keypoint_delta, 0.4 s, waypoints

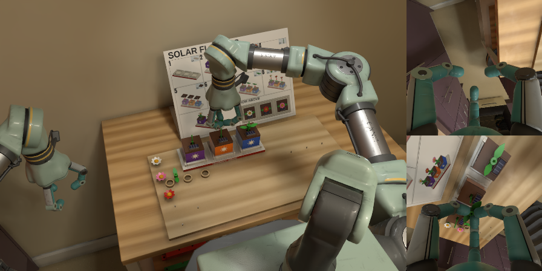R 35 701 709, 0 100 1, 28 1 -96, 7, tips 0 -17 132, 7 4 132, -8 5 132. L -366 701 476, 1 100 0, 82 -1 57, 42, tips 0 29 133, 25 -14 133, -25 -14 133. Base. Camera 847, -2 73 69, 100 3 0

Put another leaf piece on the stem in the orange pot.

R502509508497500482495498496t500503498i498498498m502498498 L500500500504500503497500498t500500501i501500500m499500500 B500500500
